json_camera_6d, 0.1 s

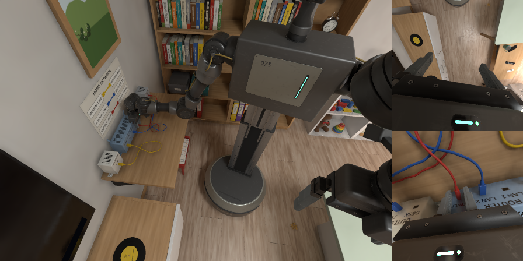R -383 -41 1198, -11 60 79, -13 78 -61, 28. L 238 149 306, 0 61 79, 91 33 -26, 110. Base. Camera 969, 0 -62 -79
{"right": {"position": [-0.383, -0.041, 1.198], "rotation": [0.986, 0.168, 0.003, -0.132, 0.780, -0.612], "gripper": 0.028}, "left": {"position": [0.238, 0.149, 0.306], "rotation": [0.420, -0.717, 0.557, 0.907, 0.330, -0.260], "gripper": 0.110}, "base": [0.000, 0.000, 0.000]}

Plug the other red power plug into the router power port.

{"right": {"position": [-0.374, -0.056, 1.177], "rotation": [0.981, 0.189, 0.031, -0.132, 0.782, -0.610], "gripper": 0.028}, "left": {"position": [0.239, 0.149, 0.306], "rotation": [0.420, -0.716, 0.557, 0.907, 0.330, -0.259], "gripper": 0.110}, "base": [0.000, 0.000, 0.000]}
